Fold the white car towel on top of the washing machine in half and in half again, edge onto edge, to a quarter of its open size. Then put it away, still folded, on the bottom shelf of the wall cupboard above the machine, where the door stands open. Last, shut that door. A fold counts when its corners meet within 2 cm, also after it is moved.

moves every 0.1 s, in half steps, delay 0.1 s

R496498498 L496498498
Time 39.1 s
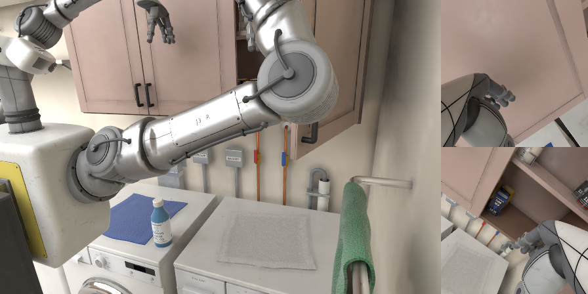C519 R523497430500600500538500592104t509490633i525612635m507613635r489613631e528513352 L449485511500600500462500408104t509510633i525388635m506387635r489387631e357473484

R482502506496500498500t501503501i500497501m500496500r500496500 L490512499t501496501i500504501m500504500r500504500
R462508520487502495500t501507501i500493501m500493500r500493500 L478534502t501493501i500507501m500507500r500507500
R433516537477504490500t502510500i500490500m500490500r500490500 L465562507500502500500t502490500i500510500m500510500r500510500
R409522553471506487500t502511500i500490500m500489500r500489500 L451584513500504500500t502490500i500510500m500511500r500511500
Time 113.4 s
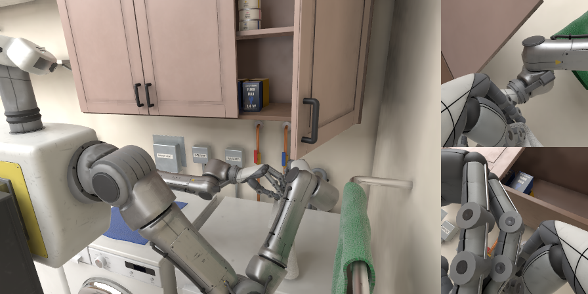C519 R555609473490566574497425567001t516535633i523552635m507552636r489551631e505632367 L542610448571564471439577519004t517459634i525440637m507437636r488438632e405600482

Rt501517495 Lt502480492
Rt501517495 Lt502480492
Rt501517494 Lt502480492
Rt501517494 Lt502480492
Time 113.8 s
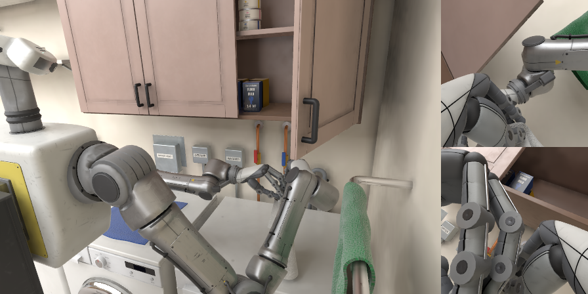C519 R555609473490566574497425567001t516535633i523552635m507552636r489551631e505632366 L542610448571564471439577519004t517458633i525440637m507436636r488438632e405600482

Rt501517495 Lt502480492
Rt501517495 Lt502480492
Rt501517495 Lt502480492
Rt501517495 Lt502480492
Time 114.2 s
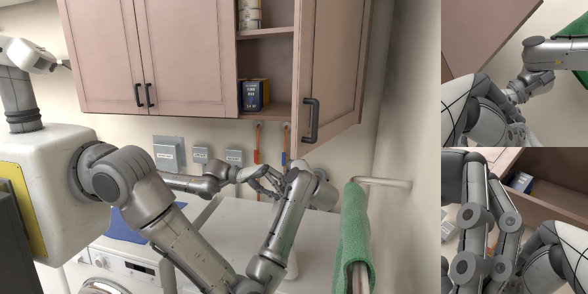C519 R555609473490566574497425567001t516535633i523552635m507552636r489551631e505632366 L542610448571564471439577519004t517458633i525440637m507436636r488438632e405600482

Rt501517495 Lt502480492
Rt501517495 Lt502480492
Rt501517494 Lt502480492
R492506503498498500500t501517494 L492504501t502480492
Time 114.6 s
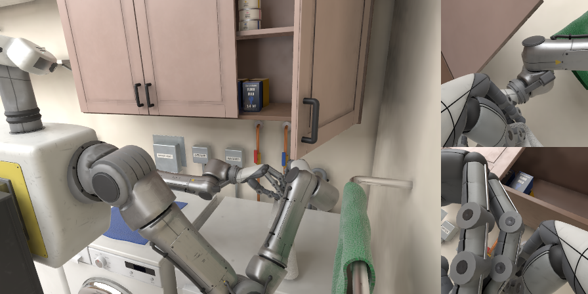C519 R555609473490566574497425567001t516535633i523552635m507552636r489551631e505632366 L542610448571564471439577519004t517458633i525440637m507436636r488438632e405600482

R486522505496496500500t501517495 L486518503502500500500t502480492
R481534508496494498500t501517495 L480530506502500502500t502480492
R475540508496492498500t501517495 L475534506502502502500t502480492
R473538511492490497500t501517495 L473534507503500506500t502480492
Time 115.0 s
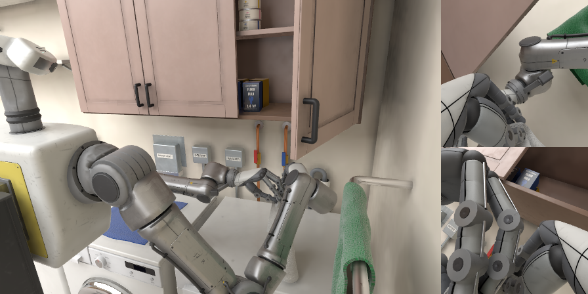C519 R552614475488568572495427568001t516535633i523552635m507552636r489551631e504632367 L540615449571565471439576520004t517459634i525440637m507437636r488438632e403602482

R473534513485484493500t501517495 L473534507505496510500t502480492
R469536515481478490500t501517495 L469536507506492516500t502480492
R464542518479476490500t501517494 L463542510506492518500t502480492
R458548520479474490500t501517494 L457550514506492518500t502480492e473512517
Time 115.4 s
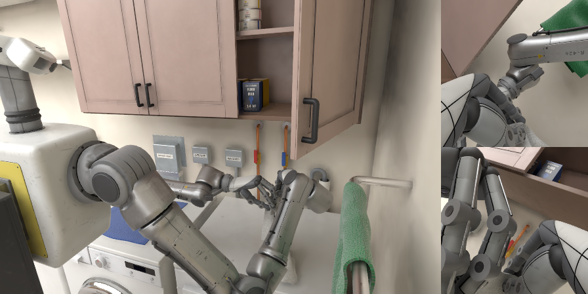C519 R547623477483576563483435574001t516535633i523552635m507552636r489551631e506631367 L534623451566571476432571520005t517459634i525440637m507437636r488438632e398606484

R456550520479474490500t501517494 L455552516506492518500t502480492e474504523
R454550523479476490500t501517494 L455552514506490518500t502480492e476500524
R456550522479476490500t501517494 L457552514506492518500t502480492e478494524
R456552520479476490500t501517494 L457552514506492518500t502479492e480490526
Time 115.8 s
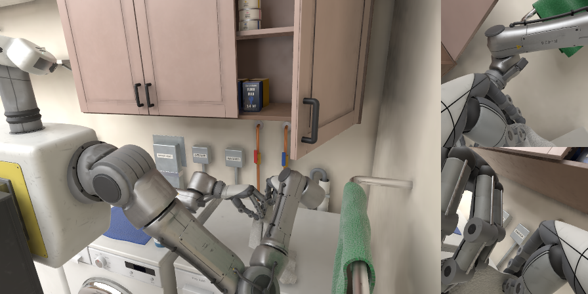C519 R538634481479586547465448578001t516534633i523551635m507552635r489551631e510628371 L525634454558579483423561518005t517460634i525441637m507437636r488439632e392608488

R456550520479474488500t501517494 L457552514506492518500t502479492e482490524
R454550521477474488500t501517495 L457552514506492518500t502479492e482494520
R454546523479476488500t501517495 L457548514506492516500t502479492e481496516
R454546523481478490500t501517495 L455548514504490516500t502479492
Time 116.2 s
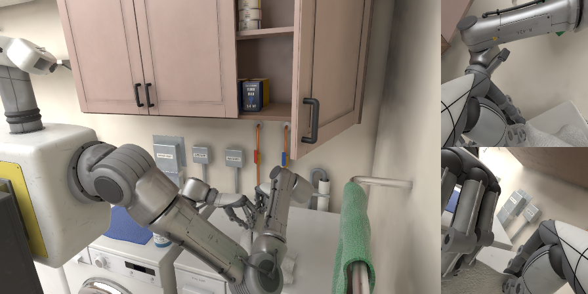C519 R529646485479593529448464577001t516534633i523551635m507551635r489551631e513626378 L517646458549586489415550515005t517460634i525441637m507437636r488439632e387608492

R450546521487478491500t501518494 L455546516502486518500t502479492
R450544521491480491500t501518494 L455544516502484518500t502479492
R450542521493480489500t501517494 L455542514502482518500t502478492
R450542521493480489500t501517494e486510540 L451544517500482518500t502478492
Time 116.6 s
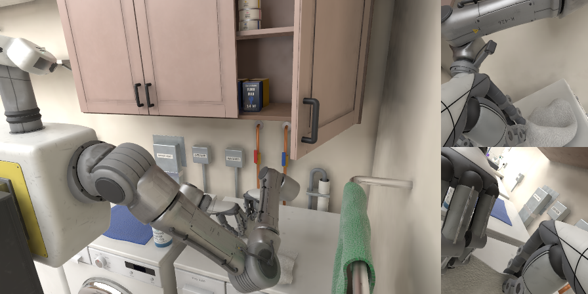C519 R520656489482597518434475571001t516534633i523551635m507551635r489551631e513626385 L508656462540592494409540507005t517460634i525442637m507437636r488439632e382610494

R448542521493480491500t501517494 L453542517500482518500t502478492
R448542521493482491500t501518494 L454542519500480518500t502478492
R448542521493482491500t501518494 L453542517502480518500t502478492m499507497
R450542521493480489500t501518494 L453542517502482518500t502478492
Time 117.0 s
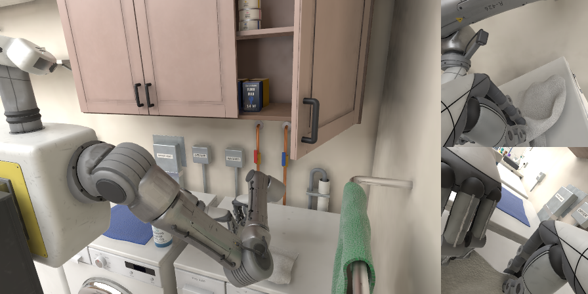C519 R510665493487599511424483563001t516534633i523551635m506550635r489551631e511628392 L498665466528596499404528494005t517461634i525442636m507438635r488438632e377613495

R450542521493480489500t501518494 L453542517502482518500t502477491e486508499
R452540521495480490500t501518494 L455540514502482516500t502477491e490506499
R458534518495482492500t501518494 L463534514502482516500t502477491e494506499
R465528515495486492500t501518494 L469528511499486514500t502477491e498506496
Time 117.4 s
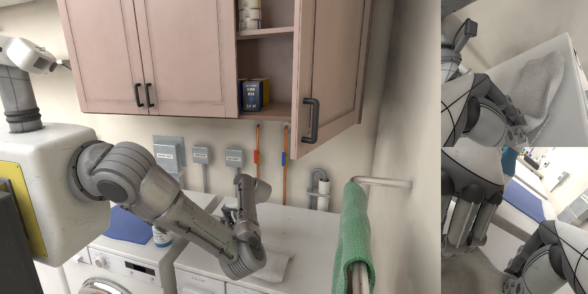C519 R500674497492600505415491552001t516534633i523551635m506550635r489551631e508628400 L489674470517599502403517483005t517461634i525443636m506438635r488436632e373615494

R475526510498490496500t501518494 L475526506499488512500t502477491e500506496
R479524508500492498500t501518494 L478524504499490510500t502477491
R483524508502492500500t501518494 L482524504499490510500t502477491
R488518505502494500500t501518494 L486516501499492508500t502477491
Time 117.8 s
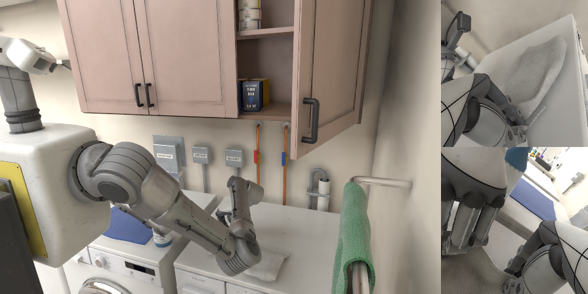C519 R495680499494600502411494545001t516534633i523551635m506550635r489551631e505630405 L484679472509600502404509475005t517461635i525443636m506438635r488435633e372617494

Rt501518494 L492508499t502477491
Rt501518494 Lt502477491
Rt501518494 Lt502477491
Rt501518494 Lt502477491
R500500502t501518494 Lt502477491
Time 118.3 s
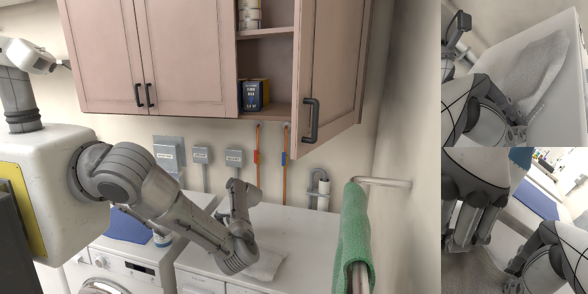C519 R494682500494600502410494544001t516534633i523551635m506550635r489551631e504630406 L483681472506600502404507473005t517461635i525443636m506438635r488435633e373617493

R500504502t501518494 L496502498t502477491
R502506502t501518494 Lt502477491
R502506500t501518494 Lt502477491
R502504500t501518494 Lt502477491
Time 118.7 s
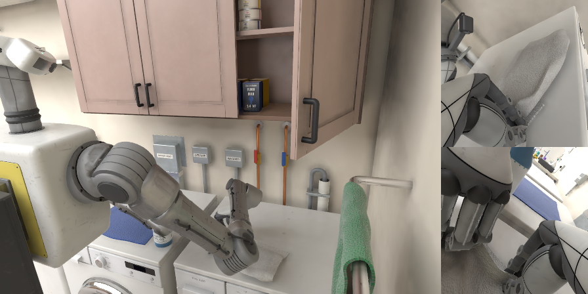C519 R494684500494600502410494544001t516534633i523551635m506550635r489551631e504630406 L483681472506600502404507473005t517461635i525443636m506438635r488434633e373617493

Rt501517494 Lt502477491
Rt501517494 Lt502477491
Rt501517494 Lt502477491
Rt501517494 Lt502477491
R500502502t501514496i499492497m500498499r500503501 Lt502481493i498511496m500504498r500505498
R498502502t499501499i502509501m500514501r500513501 L494502497t500496497i500497499m501495499r500496499
R496500502t497486501i502528502m500529502r500530501 L492502497t498513500i500481500m501485500r500491499
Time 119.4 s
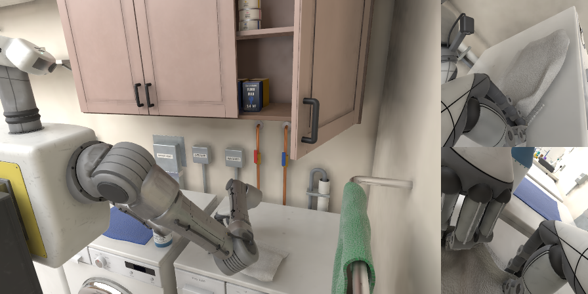C519 R494684500494600502410494544001t516534633i523552635m507550635r489552632e503630406 L483681472506600502404507473005t517461635i525443636m506438635r488434633e373617493

R494500503500500500500t497481501i501532501m500532501r500532500 L490502497t497519500i500476499m500482500r500486499
R492500503t496478501i500527499m499525499r500522499 L492500497t497521500i500477499m500483500r500487499
R492500501t497483500i499521497m499518498r500510498 L494498497t498511500i499483498m500488500r500491499
R492500501t498486500i500509498m500508499 L494496499t500503500i499489499m500493500r500497500
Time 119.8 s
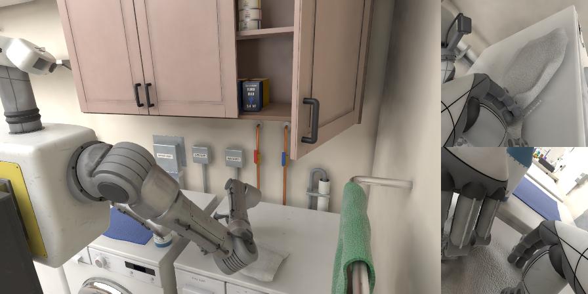C519 R493684501495600502410494543045t514521634i525582636m507582636r489584632e503630407 L482682472506600502404506472041t514477634i525421635m506420635r488421632e372618493

R492502501i500501500m500501501 L494498499
R492502501i501496501m500497501r500501500 L494498499i500499500m500499500
R494500501i500496501 L494500497i501505501m500503500
R494500501t500499500m500498500 L494502497i501507501m500505500
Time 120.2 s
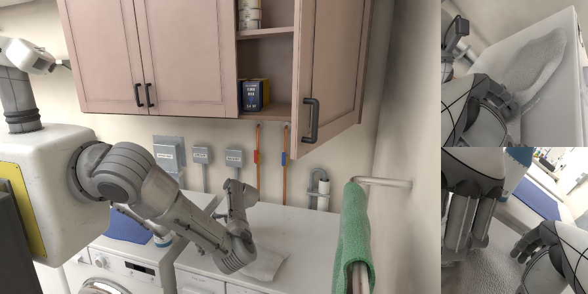C519 R492684502495600502410494544063t512509634i525589635m506589635r489587631e502630408 L481681472506600502404506472052t513481634i524411634m506413635r488417632e371618493

R492502501t500501500i500499500 L494502497
R492500501t501503500 L494500499m500503500
R490500501t501505500 L492498499m500502500
R490500501t501507500 L492500499i500501500
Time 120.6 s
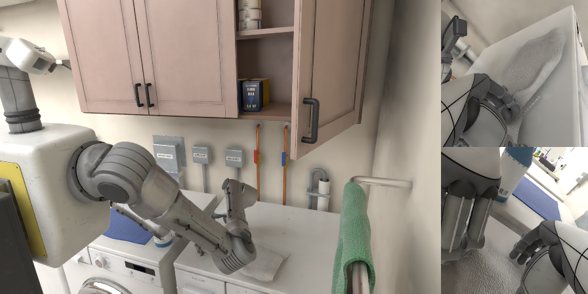C519 R491684502495600502410495544064t511507633i525587635m506587636r489587631e502631408 L480682471506600502404506472047t513480634i525418635m506418635r488417632e370619493

R490500501t501508500 L492502497
R492500501t501508501 L492502497
R490500501t501507501 L492500497
R492500501 L494500499
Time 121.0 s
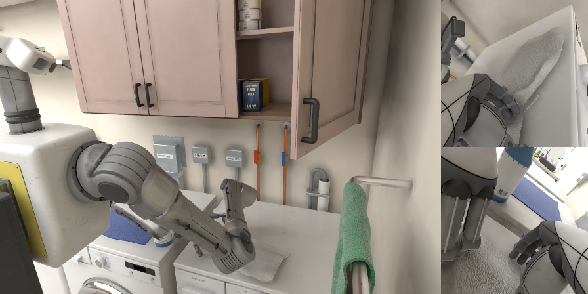C519 R489684503495600502410495543058t512513634i525587635m506587636r489587631e502631408 L479682471506600502404506472046t513480634i525419635m506418635r488417632e369619493

Rt501505500
R496502500 Lm500501501
L498500500i500499501
hold
Rt500502500
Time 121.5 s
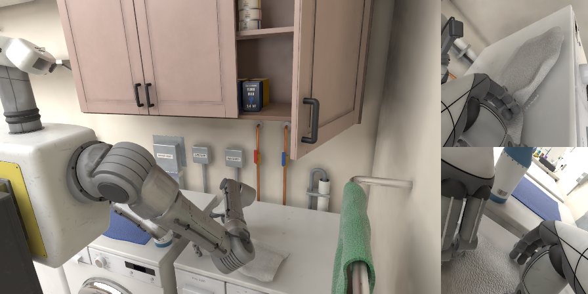C519 R489684503495600502410495543054t513517634i525587635m506587636r489587631e501631409 L478682471506600502404506472046t513480634i525418636m506418636r488417632e369619493

Rt500501500
Li500500499m500501499e495512488
Le485538465
Le481558446
Rt500501500 Le480562434
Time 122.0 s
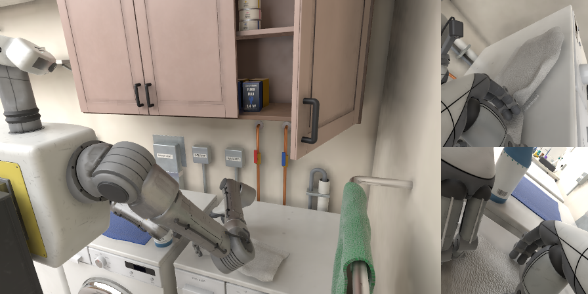C519 R489684503495600502410495543054t513516634i525587635m506587636r489587631e501631409 L478682471506600502404506473046t513480634i525419635m507419635r488417632e367622490

Rt500500499 Le485560427
Rt500499500 Le488556421
Le494540438
Li501499500
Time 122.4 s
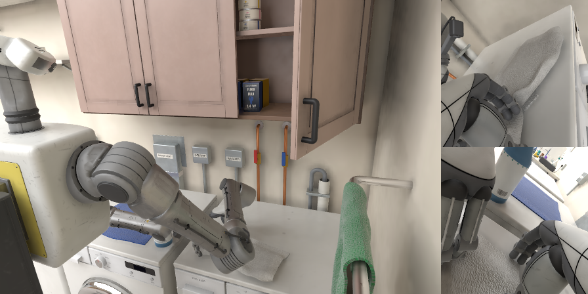C519 R488684503495600502410495543055t513516633i525587635m506587635r489587631e501631409 L478682471506600502404506473046t513480634i525419635m507419635r488417632e364635476

L498500498
hold
hold
R502476496t500501500i500499500m500499500r500499500 L498474500t500499500r500502500
R505452493t501504500i500495500m500495500r500496500 L498450500i499500500m500500501r500504500
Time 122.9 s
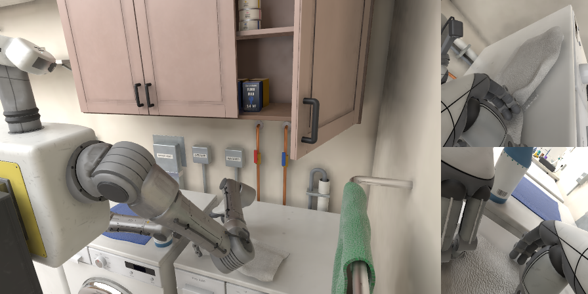C519 R488684503495600502410495543055t513516634i525587635m506587635r489587631e501631409 L478682471506600502404506472046t513480634i525418635m507419635r488417632e363637472

R517440490500508502500t501505500r500495500 L498440500500498500500t500494499i499503500m500501500r500505500
R527446483500518500500i500495500m500495500r500495500 L498446502500496500500t500499500i499501500m500501500r500501500
R538462476500528500500t501504500i500496500m500496500r500495500 L498464504500494500500t500499500r500501500
R545478472500536500500t500501500i500499500m500499500 L499482506500494500500t500492499i500504500m500504500r500503500
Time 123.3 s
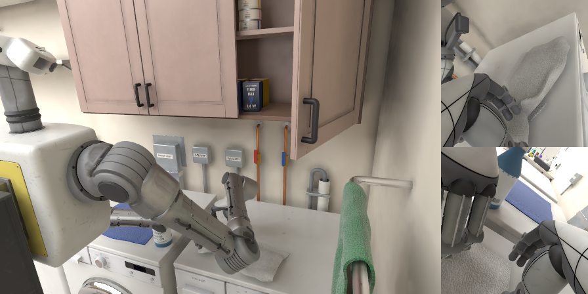C519 R492674502495600503413494549046t514520634i525582635m506582635r489583631e505629405 L478672471506600502404506471041t514477634i525420635m507419635r488422632e364635475

R549488471500540500500t500508499i500495499m500497499 L499492508500492500500t500499500i500501500m500501500r500499500
R549492469498540500500t500501500i500499500m500499500 L497492510500492502500t500497500i500501500m500501500r500499500
R547492471500540500500t500504500i500497500m500498500 L497492510500492502500t499504500
R549490471500540500500t500498501i500501501m500500501 L499492508500492500500
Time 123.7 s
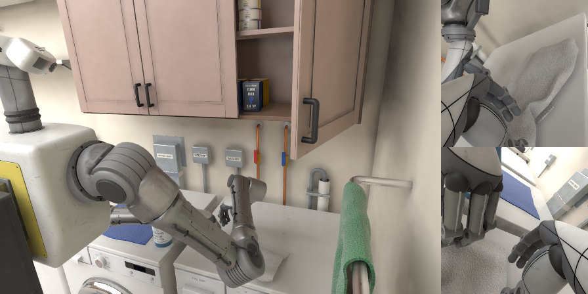C519 R502671496495600503429494570037t514525633i525578635m506579635r489579631e506631395 L478670473505600502406506466037t514475634i525421635m507421635r488421632e365635475

R549490471500538500500e490512461 L499492508500492500500
R549490471500538500500i500501500 L499492508500492500500
R547490471498540498500t500499500 L499492508500492500500
R547490471498540498500 L499492508500492500500
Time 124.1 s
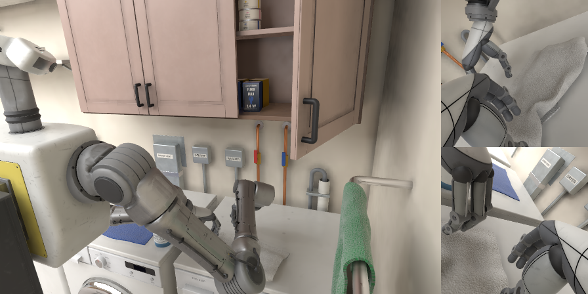C519 R513669490496600505451494587039t514523634i525578636m506579636r489579631e505633385 L479668475505600502408505461040t514477634i525421635m507421635r488421632e366635474

R547490471500540498500m500500499 L499494510500492500500
R545494470500540500500 L500496516500492500500
R543496468500540500500 L502498522500486500500
R543498470500538498500 L503498530500480500500
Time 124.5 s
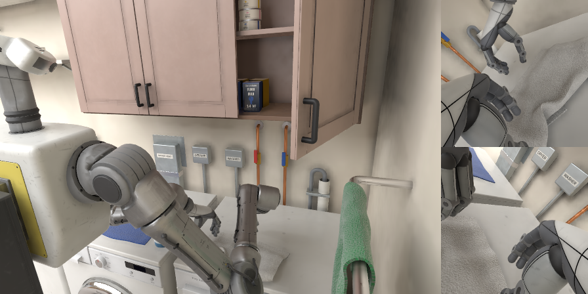C519 R523668484497600505478495597040t514523634i525578635m506579635r489579631e502635379 L479668478504600502410505456040t514477634i525421635m507421635r488421632e367635473

R541500468498538498500 L505500536500478500500
R541502468498540498500e471518491 L506502540500478500500
R539504468498540498500 L506502540500478500500e520490502
R539504468500540498500 L506502540500478500500e520482516
